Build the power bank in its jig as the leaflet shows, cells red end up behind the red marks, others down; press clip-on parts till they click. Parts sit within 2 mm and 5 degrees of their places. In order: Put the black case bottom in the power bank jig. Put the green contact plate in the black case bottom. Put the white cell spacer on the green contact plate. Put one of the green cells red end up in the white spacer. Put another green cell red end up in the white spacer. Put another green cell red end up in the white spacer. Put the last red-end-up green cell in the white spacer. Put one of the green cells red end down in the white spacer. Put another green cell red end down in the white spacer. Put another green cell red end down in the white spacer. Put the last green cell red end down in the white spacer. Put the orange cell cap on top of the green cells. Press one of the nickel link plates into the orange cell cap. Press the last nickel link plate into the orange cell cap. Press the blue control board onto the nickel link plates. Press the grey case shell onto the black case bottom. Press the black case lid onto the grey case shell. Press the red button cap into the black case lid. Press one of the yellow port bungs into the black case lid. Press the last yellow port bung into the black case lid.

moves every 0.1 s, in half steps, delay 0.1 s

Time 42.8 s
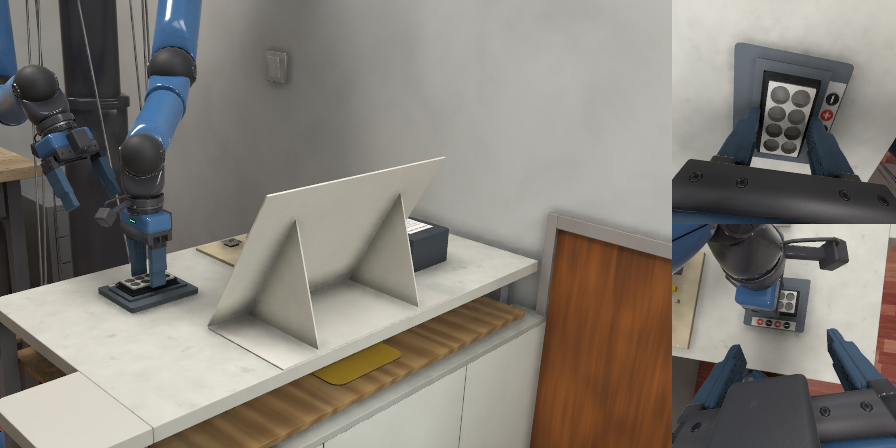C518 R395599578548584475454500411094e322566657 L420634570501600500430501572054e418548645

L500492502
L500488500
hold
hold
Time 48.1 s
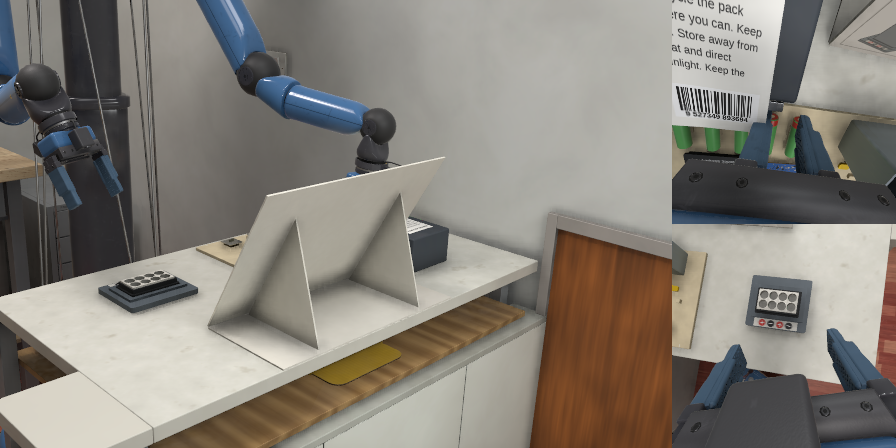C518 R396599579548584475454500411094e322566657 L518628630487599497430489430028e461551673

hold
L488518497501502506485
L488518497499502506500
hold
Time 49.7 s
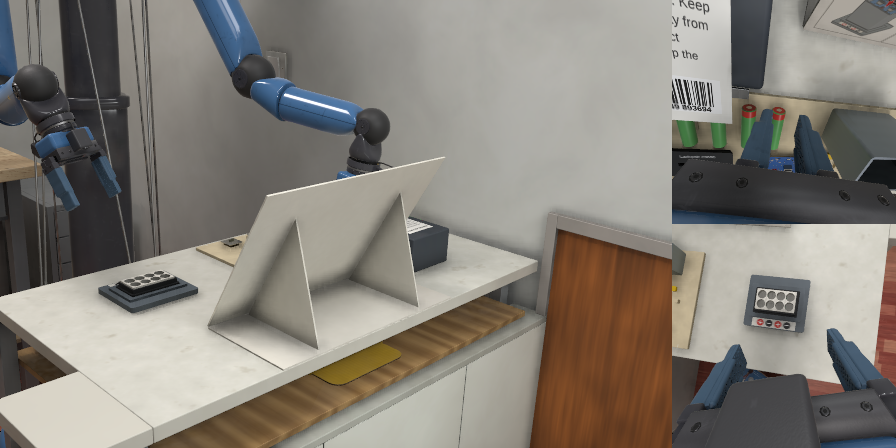C518 R395599578548584475454500411094e322566657 L512628627484599497429486431027e458552673

L512536497502500496500
L508542497
L500538498
L498522500
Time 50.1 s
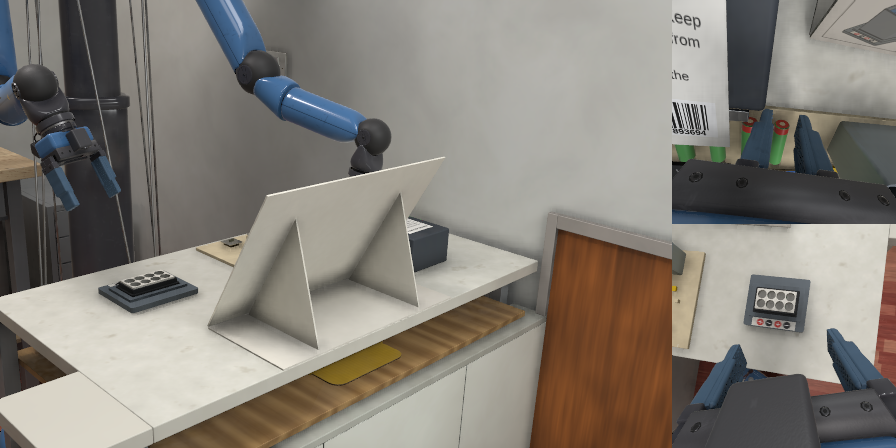C518 R395599578548584475454500411094e322566657 L514635626485599498429488430027e462549670

L498506500
hold
hold
hold
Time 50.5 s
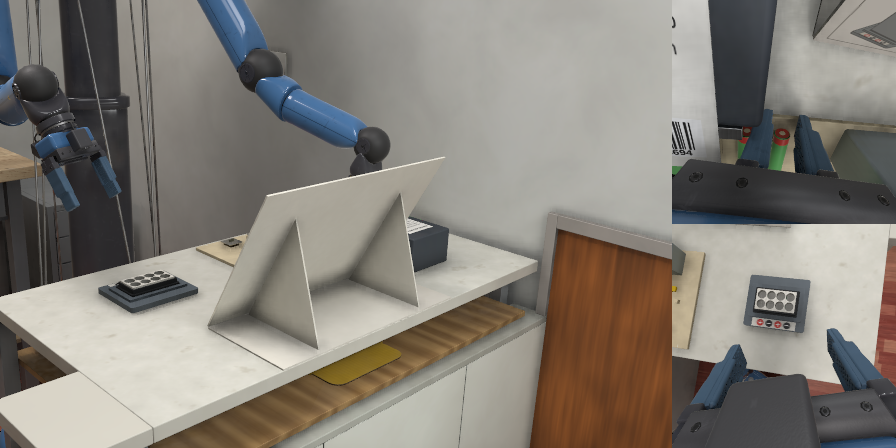C518 R395599578548584475454500411094e322566657 L514637626485599498429488430027e462549670

hold
L500500500500500500473
hold
hold
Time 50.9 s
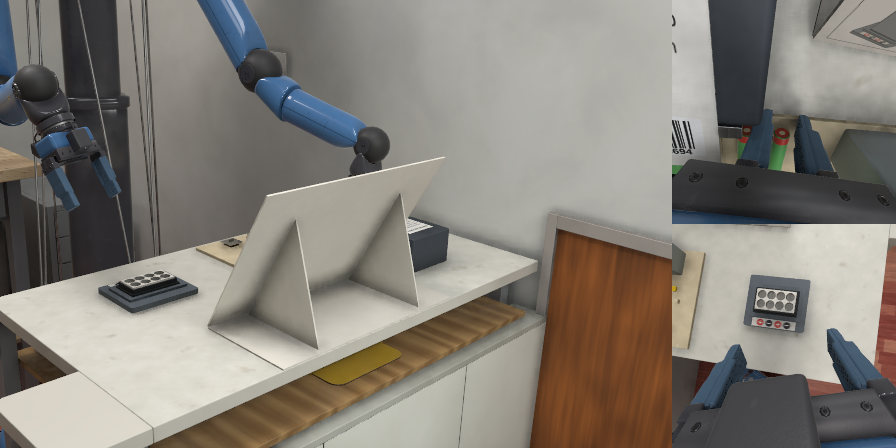C518 R395599578548584475454500411094e322566657 L514637626485599498429488430027e461549670

hold
hold
hold
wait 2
L502480496498502498500
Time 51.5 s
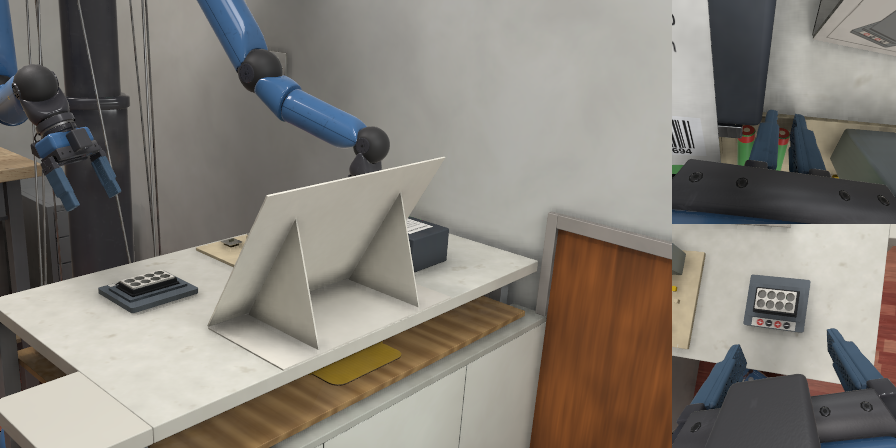C518 R395599578548584475454500411094e322566657 L514637626485599498429488430017e461549670

L503460484494506495500
L504452452483516490500
L505454418469528483500
L503456402464534479500
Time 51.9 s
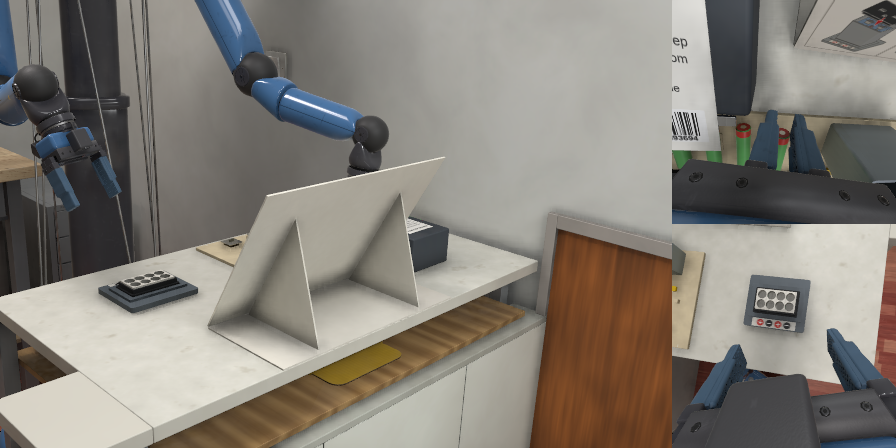C518 R395599578548584475454500411094e322566657 L515629619491599490422486439017e457552671

L495460399462534479500
L483464398458534478500
L469466401456532478500
L440472408455530484500
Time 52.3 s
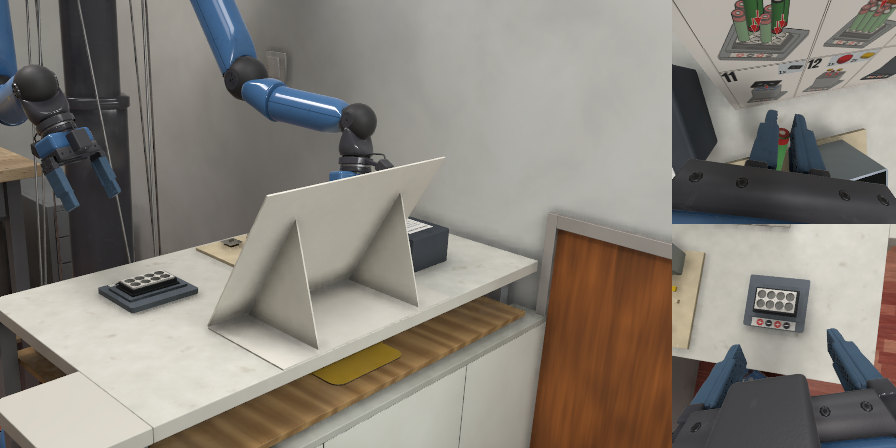C518 R395599578548584475454500411094e322566657 L512620596501592462407486466017e451555671

L413478418453528490500
L392486432452526496500
L376490445454524500500
L372486452456524502500
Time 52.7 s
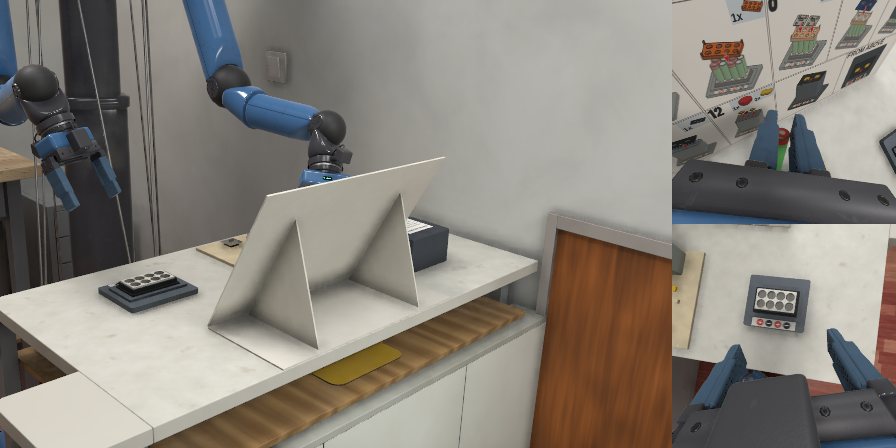C518 R395599578548584475454500411094e322566657 L492616579496574433401486491017e439561677

L369480458458526500500
L369472462460526500500
L370464466460524500500
L372458471460522498500
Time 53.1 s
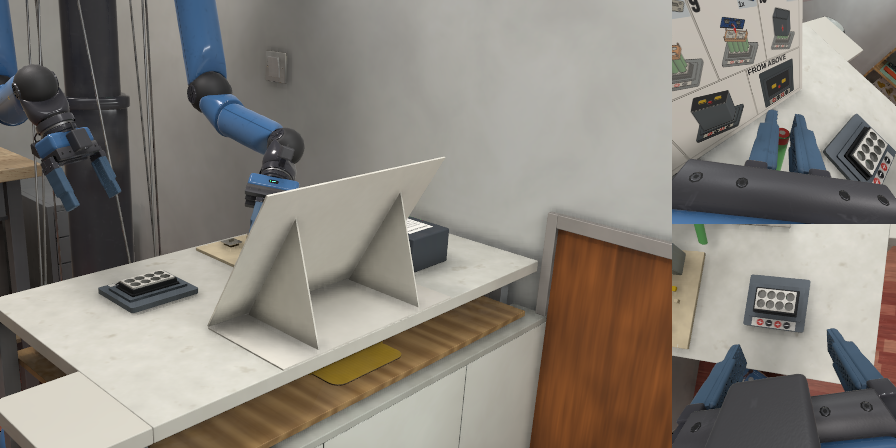C518 R395599578548584475454500411094e322566657 L463611570481550415402487514017e428564684

L372452475462522499500
L375450483464520501500
L378452489464518501500
L390462496468514501500
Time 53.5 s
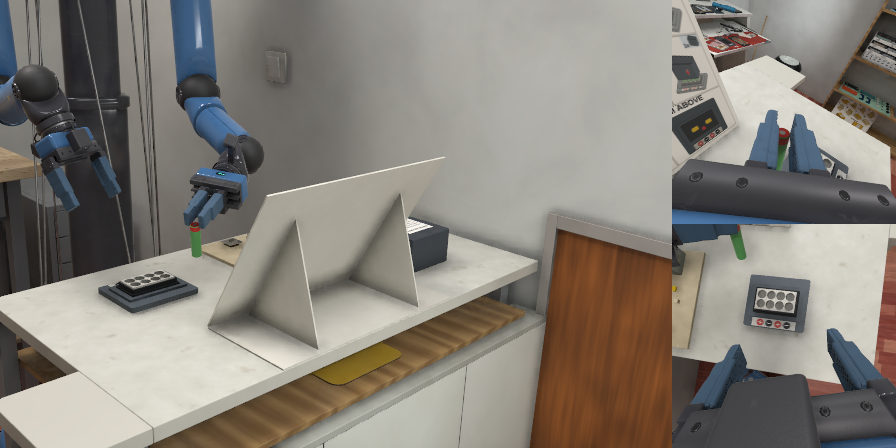C518 R395599578548584475454500411094e322566657 L435600564468525409405494531017e422566690

L410478500474512502500
L446498503484508501500
L476514504
L492514501498500502500
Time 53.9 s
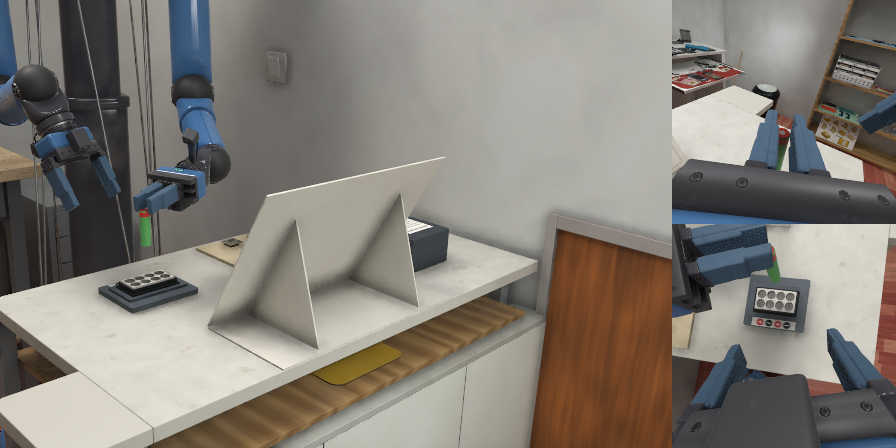C518 R395599578548584475454500411094e322566657 L419597564462510408408500538017e420566691

L496506500
hold
hold
L500500500
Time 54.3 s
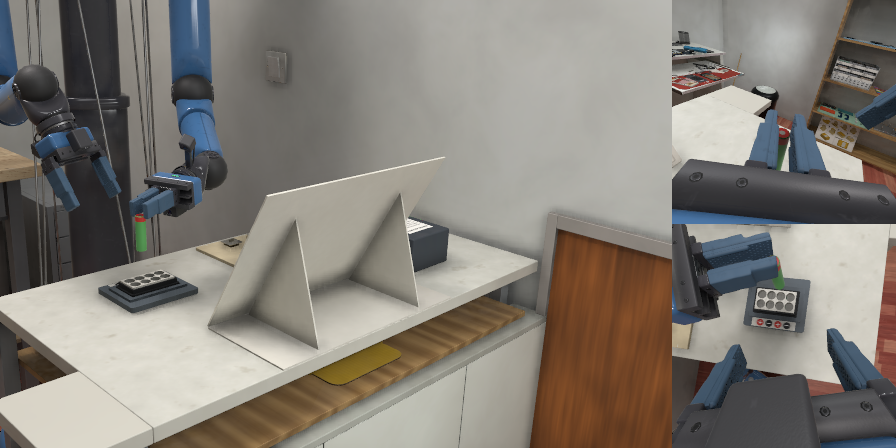C518 R395599578548584475454500411094e322566657 L418598564462509408408500538017e420566691

hold
hold
L504502502
L505508507
L504528504
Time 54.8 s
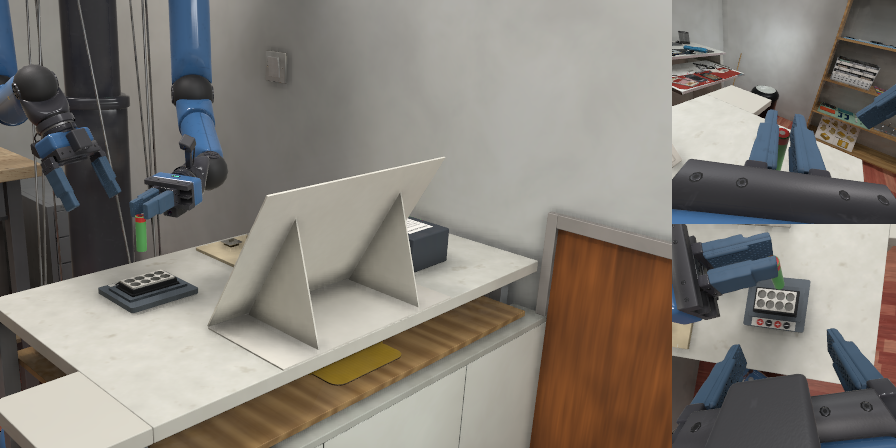C518 R395599578548584475454500411094e322566657 L419599565462509408408500538017e420566691

L500548502
L500554500
L500552500
L500536500
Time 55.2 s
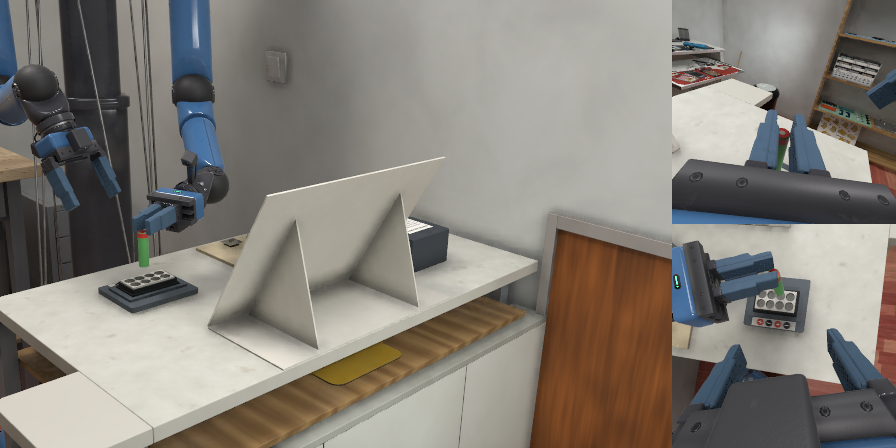C518 R395599578548584475454500411094e322566657 L419609565462509408408500538017e422565686

L500520500
L500510500
L500508502
L500506502
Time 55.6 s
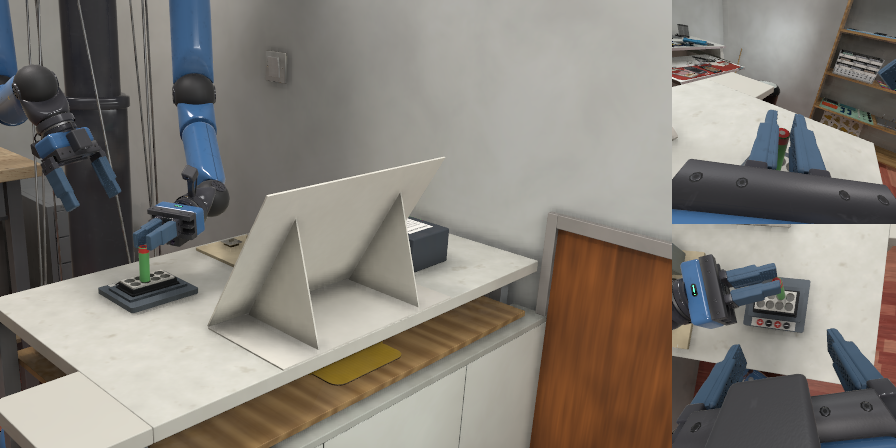C518 R395599578548584475454500411094e322566657 L419614565462509408408500538017e423565683

hold
hold
hold
L500500500500502500516
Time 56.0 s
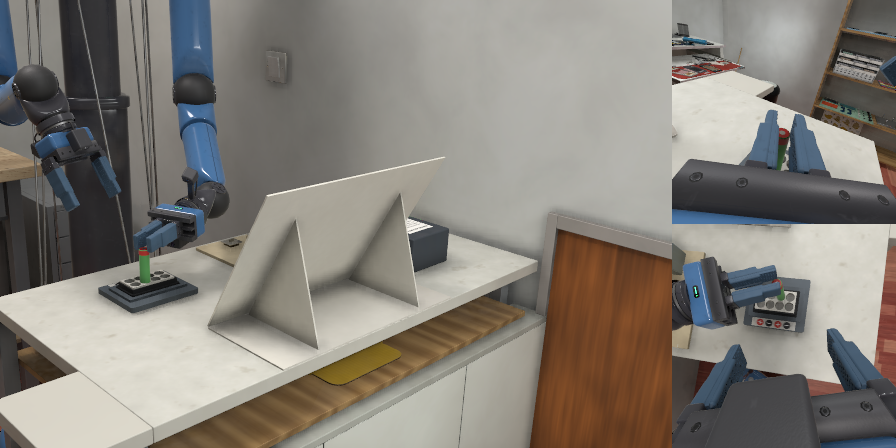C518 R395599578548584475454500411094e322566657 L419614565462509408408500538017e423565683

hold
L500498500
hold
hold
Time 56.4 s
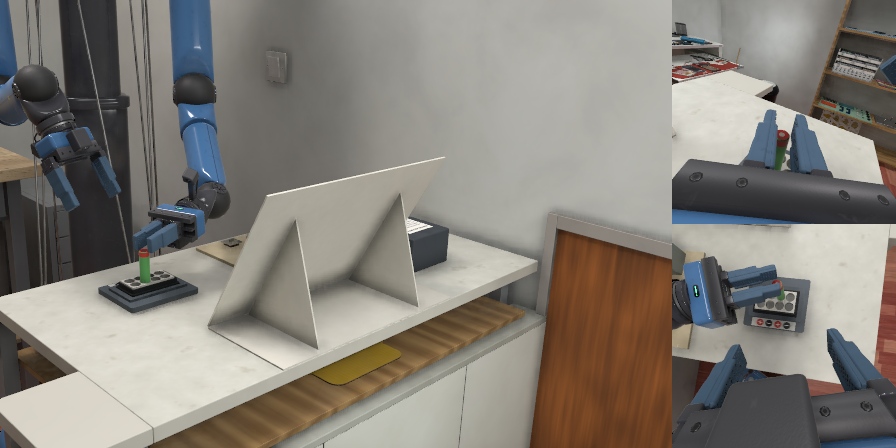C518 R395599578548584475454500411094e322566657 L419614565461509408408500539033e423565683

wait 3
R500498500
Re502508498 L500498500e497510510
R500498500e502518496 Le495522516
Re505526494 Le494532520
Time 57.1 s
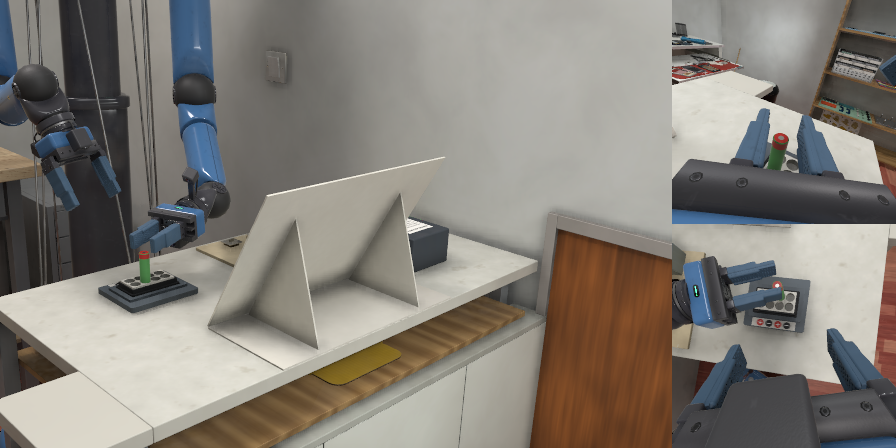C518 R395599578548584475454500411094e322568656 L419614565461510408408500539033e422567684

Re505530492 Le494536522
Re505532492 Le494538522
Re507530493 Le494536518
R500500500e505526492 L500500500e495530514
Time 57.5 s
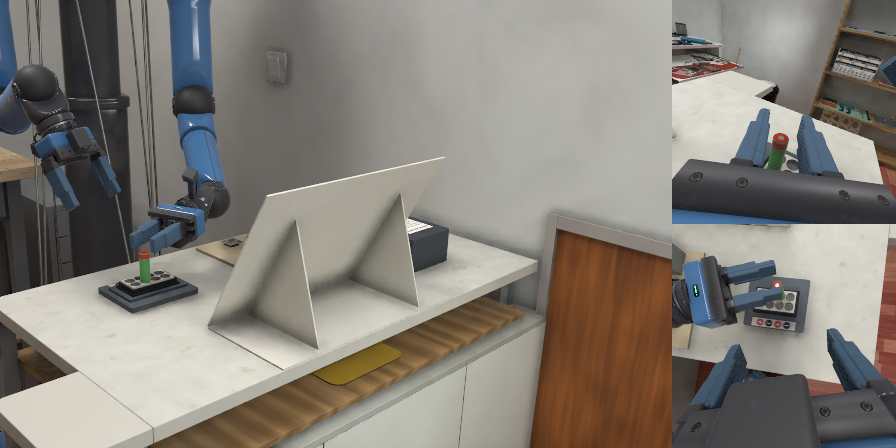C518 R395599578548584475454500411094e323575655 L419614565461510408408500539033e421575688

Re505520494 Le497522510
R500502500
hold
hold
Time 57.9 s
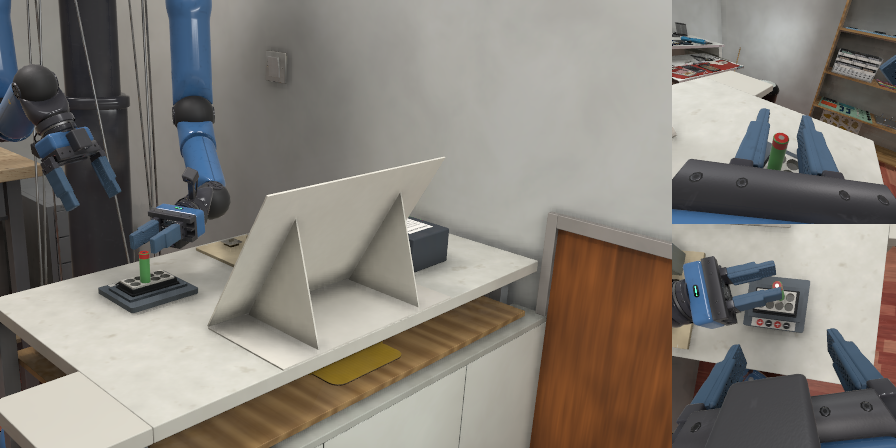C518 R395599578548584475454500411094e324577654 L419614565461510408408500539033e421578690

R500500502
hold
hold
L508484503
L519468508502498500500
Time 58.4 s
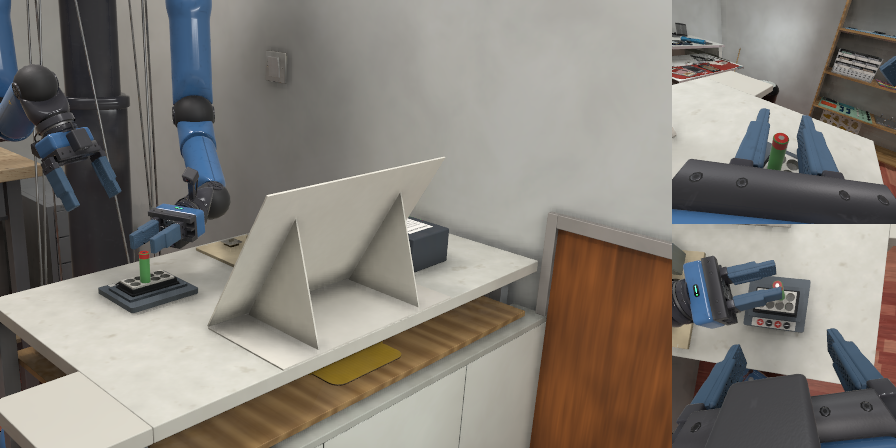C518 R395599578548584475454500411094e324577654 L420613565461509408408500539033e421578690

L552464521508498503500
L585466534514498503500
L604478545520494504500
L610490552526492504500
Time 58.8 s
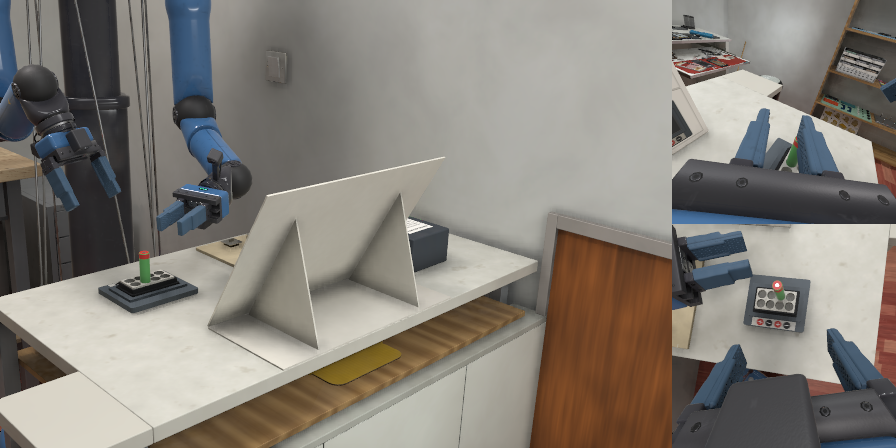C518 R395599578548584475454500411094e324577654 L436606572463518409407494536033e421578695

L609500558530490505500
L609504562532488505500
L609506566534484505500
L607504566534482505500
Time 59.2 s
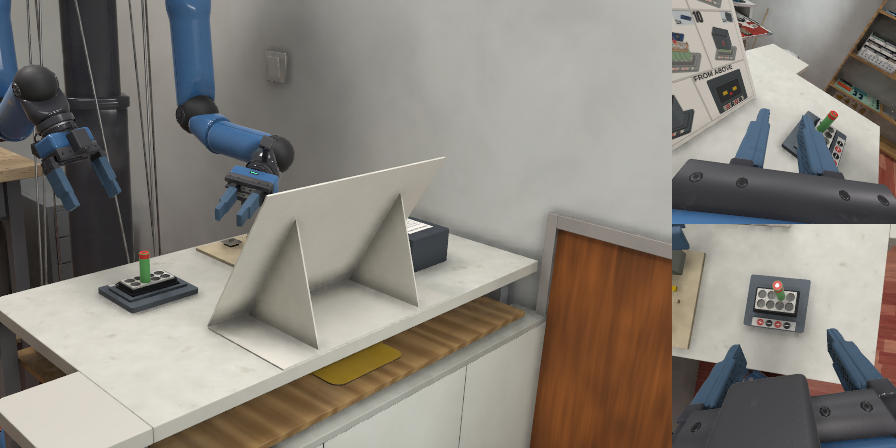C518 R395599578548584475454500411094e324577654 L461607586471538412405483524033e423578695

L606502568536482505500
L608502570538480503500
L608504574538478503500
L606502576536476503500
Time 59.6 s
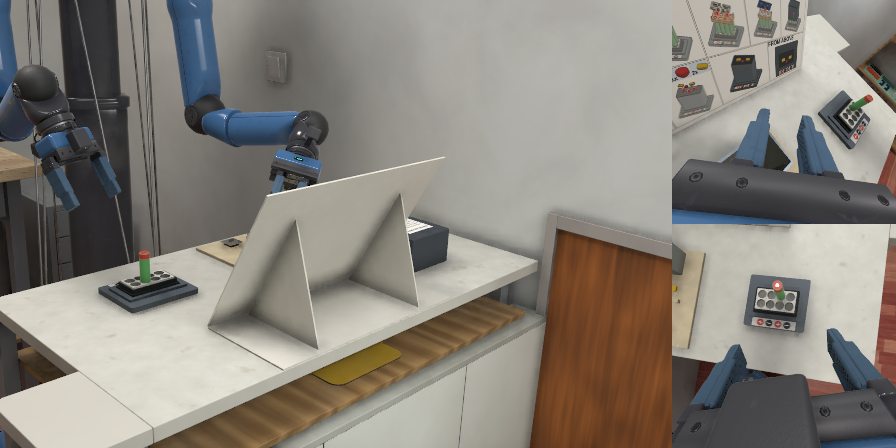C518 R395599578548584475454500411094e324577654 L484607602482560422403475504033e429578693

L606502576536474501500
L604502577538474501500
L601504581536472501500
L601504585536472501500
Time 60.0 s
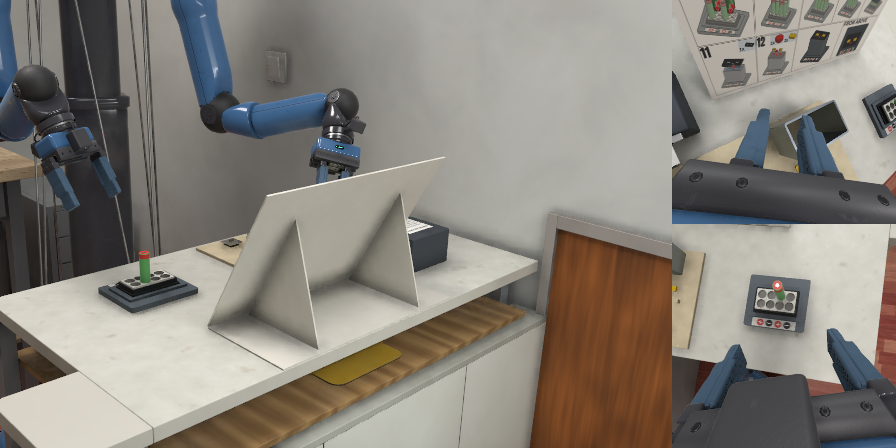C518 R395599578548584475454500411094e324577654 L508608620495579438406476477033e439575690

L599508587536472503500
L597510589538470503500
L592518591540470504500
L588526592540470506500
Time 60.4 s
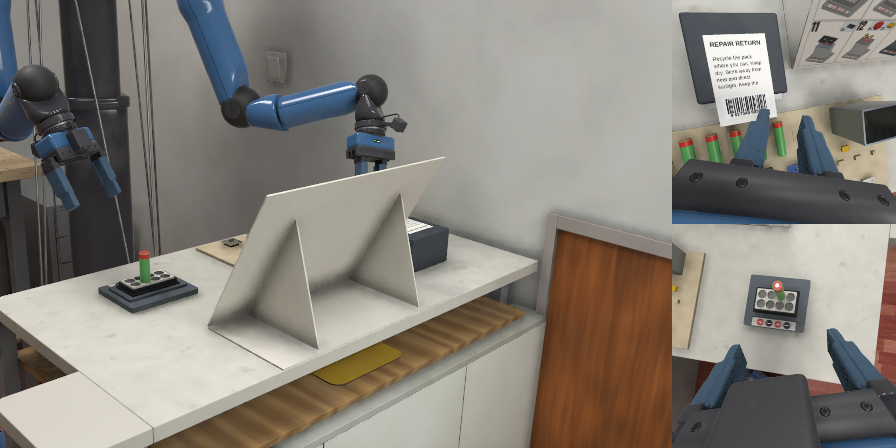C518 R395599578548584475454500411094e324577654 L529610639504593463415484451033e453571688

L580538589541470508500
L569550584541474508500
L550558569536482507500
L530558551528488506500
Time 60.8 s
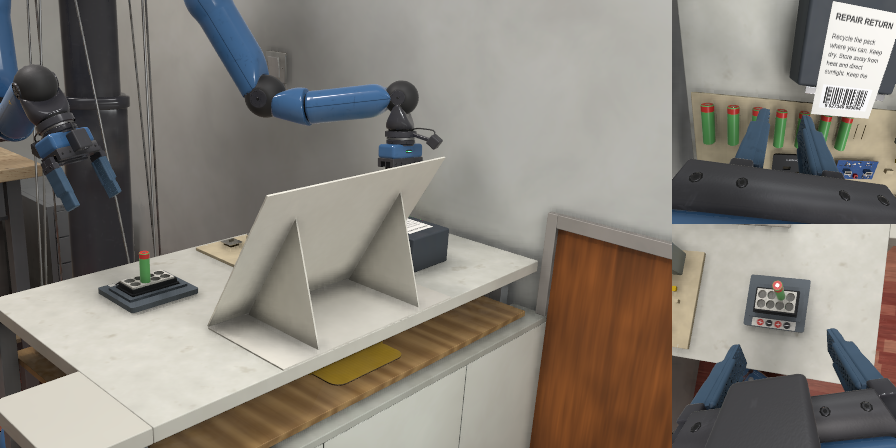C518 R395599578548584475454500411094e324577654 L544621658502600492427496432033e466563686

L513546529518494504500
L505530510508498501500
L500514502
L498504500
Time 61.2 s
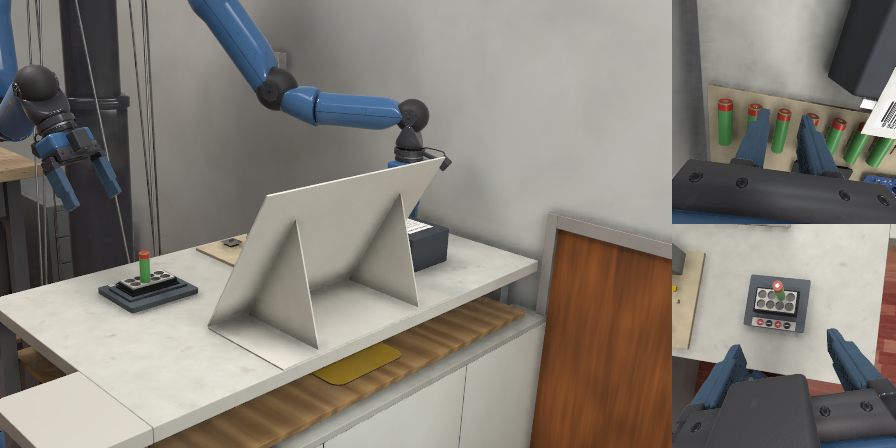C518 R395599578548584475454500411094e324577654 L546629662500600500429500429033e470561685

hold
hold
L505518492502500500494
L509536489502502502500
L509540491
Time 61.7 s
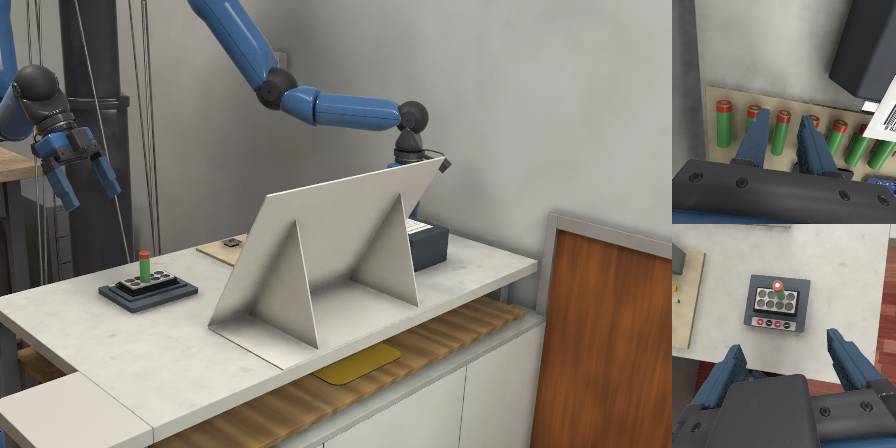C518 R395599578548584475454500411094e324577654 L547633661500600501429500430028e472558684

L504538496
L500522500
hold
hold
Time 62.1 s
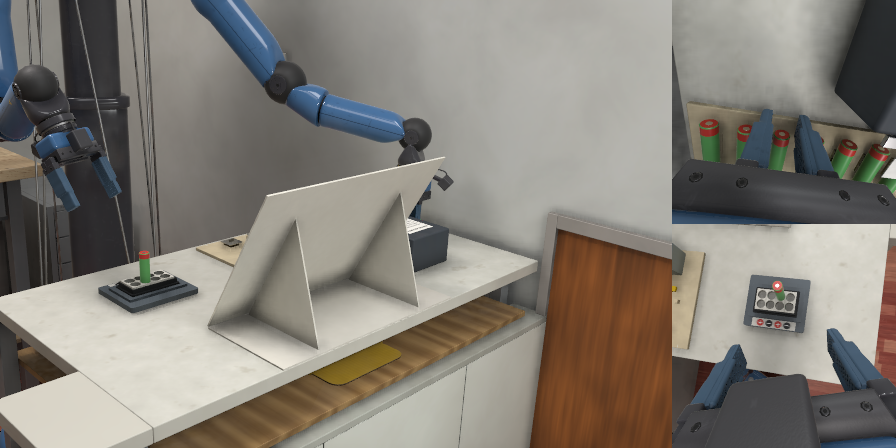C518 R395599578548584475454500411094e324577654 L547638660499600501428500430027e474556683

hold
hold
hold
L500500500500500500473
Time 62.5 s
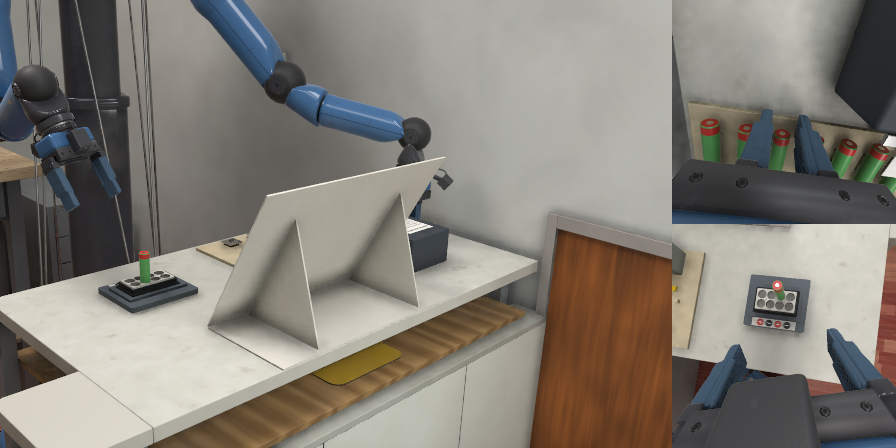C518 R395599578548584475454500411094e324577654 L547638660500600501428500430027e474556683

hold
hold
hold
hold
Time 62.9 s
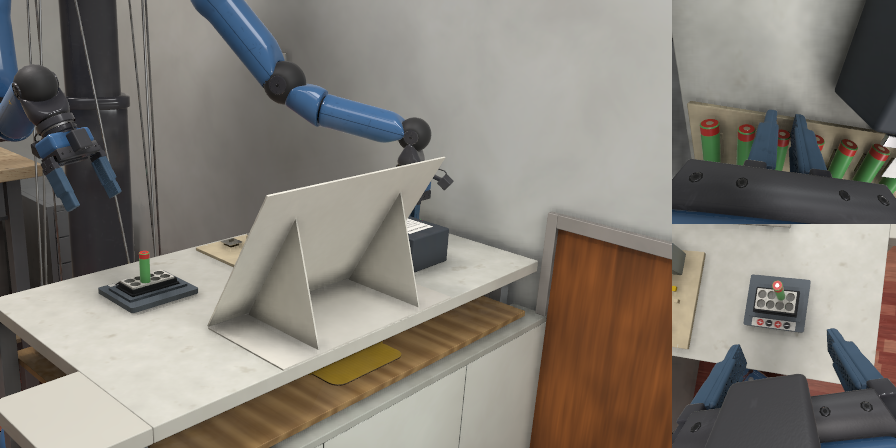C518 R395599578548584475454500411094e324577654 L547638660500600501428500430017e474556683

hold
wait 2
L500478500498500500500
L496454496494500499500
L482430480484504499500
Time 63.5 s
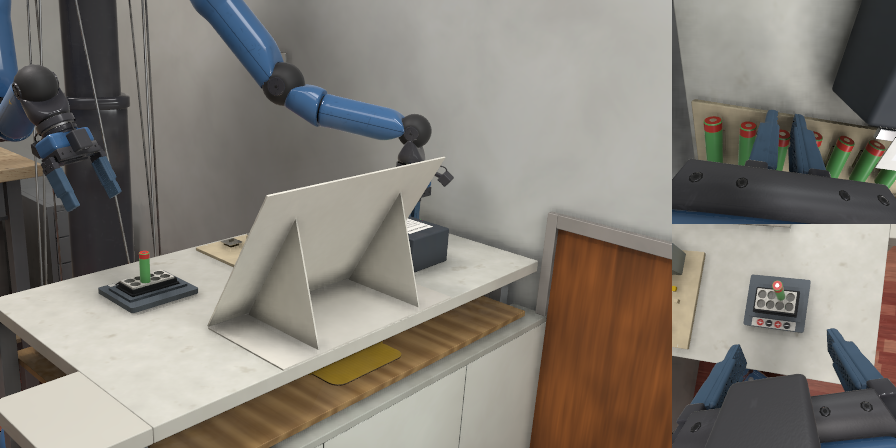C518 R395599578548584475454500411094e324577654 L547631659500600497428498430017e472558684

L467412465472508500500
L444410451462516501500
L423418439458524500500
L406434431458528500500
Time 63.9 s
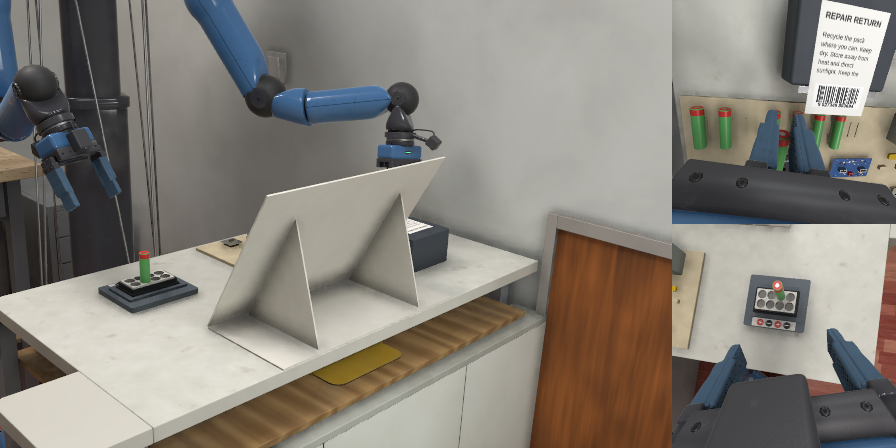C518 R395599578548584475454500411094e324577654 L535614649500596473421483441017e460567688

L396450425458530500500
L391464420460532500500
L389474420462532501500
L389482420462530501500
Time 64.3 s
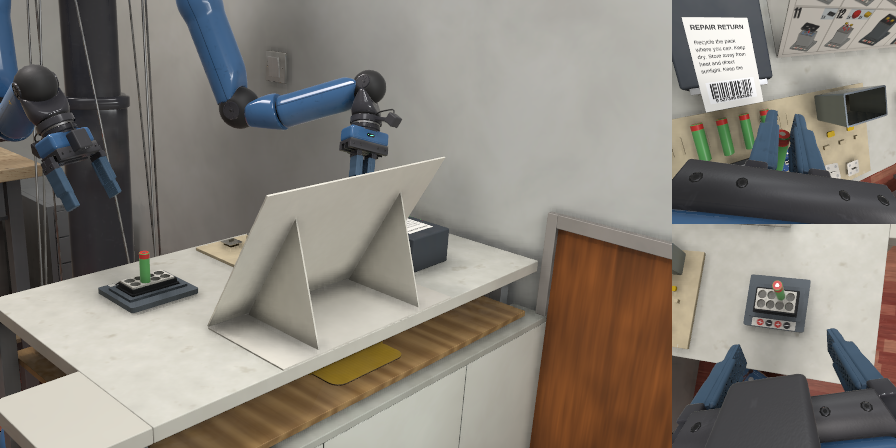C518 R395599578548584475454500411094e324577654 L512605632491584447410471468017e444574691

L389486420462528501500
L387488420462528501500
L386490422462526501500
L388492422460524500500
